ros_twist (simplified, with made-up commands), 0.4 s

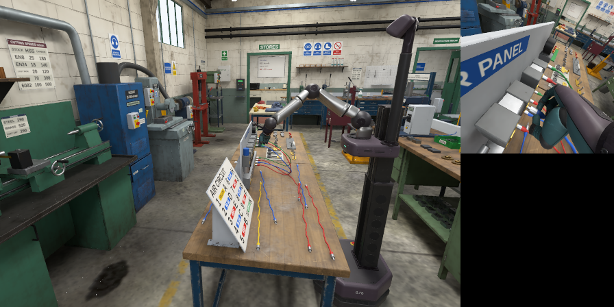R 694 -57 203, 29 1 -96, 5 -100 0, 1, tips 19 35 105, 18 58 108, 6 45 62, -10 43 55, -22 42 50. Base. Camera 596 1656 709, 17 -94 -31, -99 -17 -2

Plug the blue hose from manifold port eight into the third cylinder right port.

twist: {linear: {x: 0.028, y: 0.004, z: 0.004}, angular: {x: 0.00, y: 0.00, z: 0.00}}
gripper: {position: 0.000}
thumb: {thumb_x: 0.003, thumb_y: 0.024, thumb_z: -0.018}
index: {index_x: 0.007, index_y: -0.022, index_z: -0.021}
middle: {middle_x: 0.000, middle_y: 0.000, middle_z: 0.000}
ring: {ring_x: 0.000, ring_y: 0.000, ring_z: 0.000}
little: {little_x: 0.000, little_y: 0.000, little_z: 0.000}
cmd_vel: {linear: {x: -0.001, y: 0.000}, angular: {z: -0.002}}
